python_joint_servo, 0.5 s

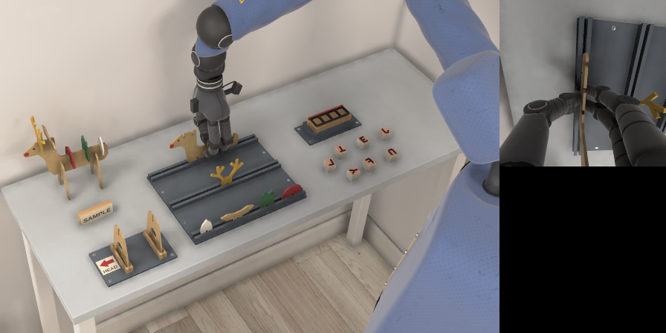R joints 117 29 -125 104 -64 23 2, 753 -153 35, -8 3 -100, -93 36 8, 0, tips 0 -11 176, 15 9 177, -15 9 178. Torso joints 544. Camera -151 1002 1416, 40 -59 -70, -79 -61 5
arm.servo_j([2.051, 0.504, -2.190, 1.808, -1.115, 0.395, 0.044])
arm.gripper.move(0.000)
arm.move_thumb(0.000, -0.011, 0.176)
arm.move_index(0.015, 0.009, 0.177)
arm.move_middle(-0.015, 0.009, 0.178)
torso.move(0.544)

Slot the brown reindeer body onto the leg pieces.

arm.servo_j([2.110, 0.493, -2.174, 1.812, -1.142, 0.455, 0.053])
arm.move_thumb(0.000, 0.014, 0.162)
arm.move_index(0.015, -0.009, 0.169)
arm.move_middle(-0.015, -0.010, 0.168)
